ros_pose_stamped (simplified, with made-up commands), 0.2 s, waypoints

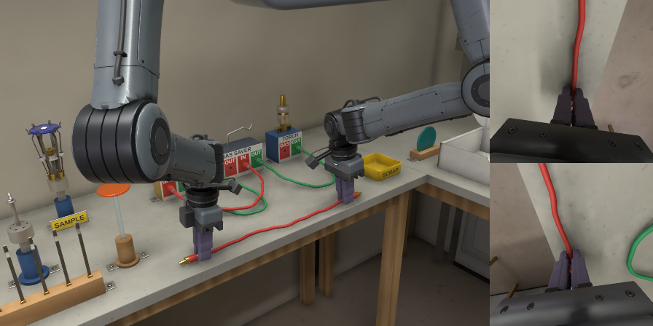R 220 -207 793, 2 -10 -99, 99 16 0, 9. L 145 199 793, -2 10 -100, -98 -17 0, 9. Base. Camera -631 362 1349, 86 -30 -41, -35 -93 -6
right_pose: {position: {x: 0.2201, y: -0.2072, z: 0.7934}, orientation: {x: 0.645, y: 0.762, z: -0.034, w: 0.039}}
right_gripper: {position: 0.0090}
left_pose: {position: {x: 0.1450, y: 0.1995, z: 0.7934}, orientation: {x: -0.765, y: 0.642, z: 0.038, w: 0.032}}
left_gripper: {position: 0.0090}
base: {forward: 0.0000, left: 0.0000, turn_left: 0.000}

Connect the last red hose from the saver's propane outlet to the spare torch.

right_pose: {position: {x: 0.2250, y: -0.2075, z: 0.8139}, orientation: {x: 0.627, y: 0.777, z: -0.034, w: 0.040}}
right_gripper: {position: 0.0002}
left_pose: {position: {x: 0.1512, y: 0.1943, z: 0.8135}, orientation: {x: -0.751, y: 0.658, z: 0.039, w: 0.033}}
left_gripper: {position: 0.0001}
base: {forward: -0.0001, left: 0.0000, turn_left: 0.000}
